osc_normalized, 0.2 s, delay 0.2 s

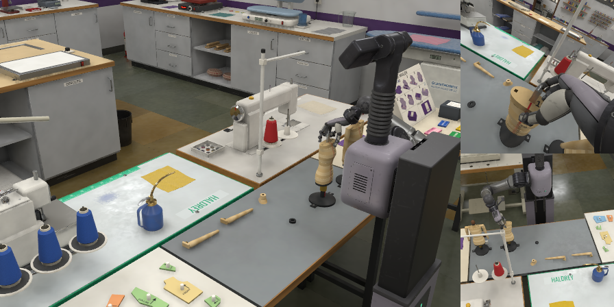R 374 -301 1023, 0 46 -89, 100 -3 -1, 36, tips 13 6 104, 13 73 106, 5 37 61, -8 34 54. Base. Camera -482 1240 1795, 60 -68 -43, -75 -66 0

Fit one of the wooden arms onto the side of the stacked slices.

[0.088, -0.083, 0.069, -0.016, 0.008, -0.028, 0.08, 0.000, 0.000, 0.000, 0.000, 0.000, 0.000, 0.000, 0.000, 0.000, 0.000, 0.000, 0.000, 0.000, 0.000, 0.000]
